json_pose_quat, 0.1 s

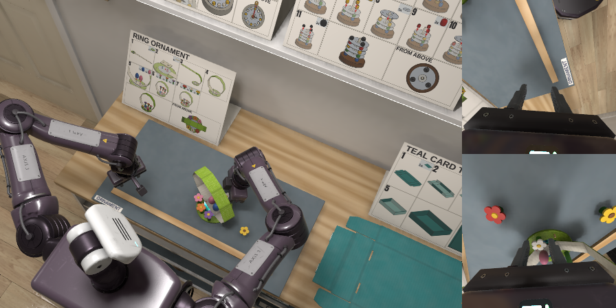R 528 -25 843, -17 30 -94, -86 -51 -1, 38. L 402 272 926, 13 22 -97, -86 50 -1, 50. Base. Camera -80 -370 2398, 43 23 -87, 46 -89 -1
{"right": {"position": [0.528, -0.025, 0.843], "rotation": [0.090, -0.855, 0.488, 0.150], "gripper": 0.038}, "left": {"position": [0.402, 0.272, 0.926], "rotation": [0.113, -0.495, 0.860, 0.062], "gripper": 0.050}, "base": [0.000, 0.000, 0.000]}

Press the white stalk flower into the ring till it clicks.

{"right": {"rotation": [0.089, -0.855, 0.488, 0.152], "gripper": 0.044}, "left": {"position": [0.403, 0.272, 0.926], "rotation": [0.113, -0.494, 0.860, 0.062]}}
